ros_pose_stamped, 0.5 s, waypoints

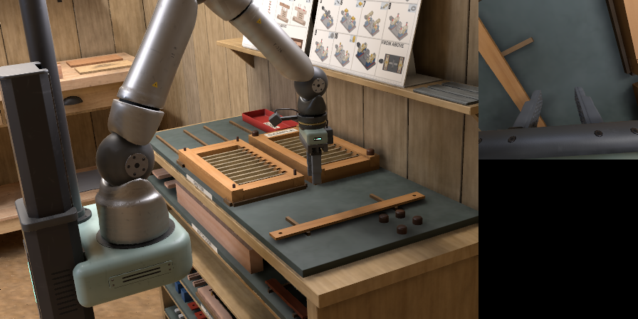R 488 18 109, 0 0 -100, 33 94 0, 46. Base. Camera -213 -1183 640, 37 87 -33, 91 -41 -8
pose: {position: {x: 0.4881, y: 0.0182, z: 0.1090}, orientation: {x: -0.169, y: -0.986, z: 0.000, w: 0.002}}
gripper: {position: 0.0458}
base: {forward: 0.0000, left: 0.0000, turn_left: 0.000}

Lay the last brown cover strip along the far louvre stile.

pose: {position: {x: 0.5279, y: -0.0744, z: 0.0891}, orientation: {x: 0.002, y: -1.000, z: 0.002, w: 0.001}}
base: {forward: 0.0000, left: 0.0002, turn_left: 0.000}
